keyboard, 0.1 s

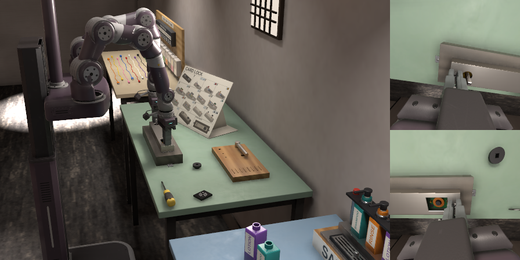R -125 847 1955, 1 100 3, 42 3 -91, 8. L -199 846 2232, -1 100 0, 24 0 -97, 8. Base. Camera 938, 0 38 93, 100 0 0

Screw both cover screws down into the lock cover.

R> e13 x1 L> e12 x2
